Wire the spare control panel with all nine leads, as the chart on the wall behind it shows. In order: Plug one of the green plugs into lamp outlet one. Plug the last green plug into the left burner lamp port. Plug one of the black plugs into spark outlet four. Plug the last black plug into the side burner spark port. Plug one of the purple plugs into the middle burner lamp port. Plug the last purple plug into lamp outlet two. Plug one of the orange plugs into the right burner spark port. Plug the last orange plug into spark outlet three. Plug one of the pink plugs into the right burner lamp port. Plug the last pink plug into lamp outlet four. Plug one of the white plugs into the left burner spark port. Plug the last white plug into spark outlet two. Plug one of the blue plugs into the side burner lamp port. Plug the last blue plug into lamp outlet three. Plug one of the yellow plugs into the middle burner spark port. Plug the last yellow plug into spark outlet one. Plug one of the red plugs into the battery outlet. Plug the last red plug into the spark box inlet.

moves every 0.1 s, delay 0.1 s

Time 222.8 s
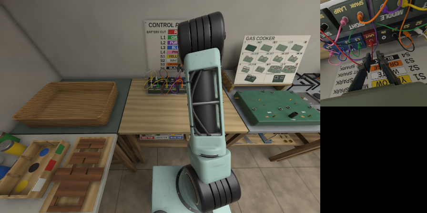C549 R539606435501590544400502498021e520524320

R517476473482497497500
R521488465482497497500e505506507
R522497463482497497500
R521502462482497497500
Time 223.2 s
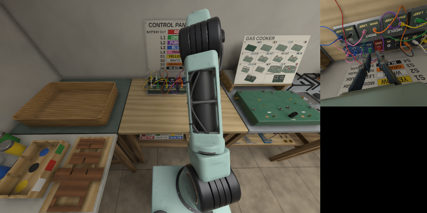C549 R547599422504598519400505493021e522526323

R523503461481497496500
R523503461481497496500
R522505462481497497500
R523506461481497497500
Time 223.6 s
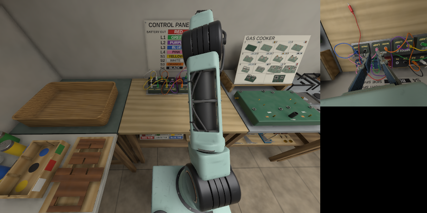C549 R556600404508599493401507486021e525529325

R523508462482497497500
R523510461481497497500
R522512462481497497500
R522513463481497497500
